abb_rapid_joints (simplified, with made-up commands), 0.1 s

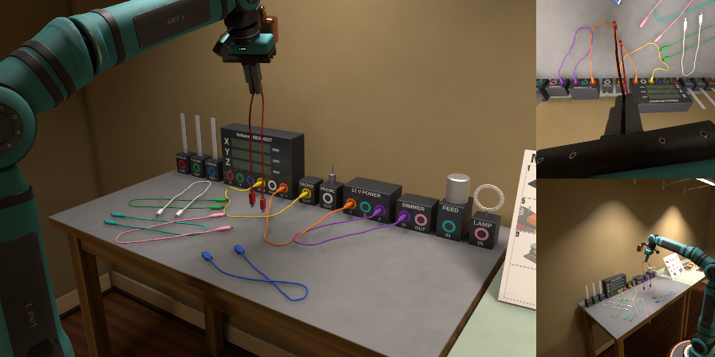R joints -17 -6 83 6 84 -18, 613 190 373, 28 20 -94, -58 82 0, 3. Camera 23 -783 561, 50 80 -34, 84 -54 -3
MoveAbsJ [-16.6,-5.8,82.6,6.4,83.9,-18.2], v10, fine, tool0;
g_MoveTo 2.7;

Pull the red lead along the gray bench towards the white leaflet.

g_MoveTo 0.0;
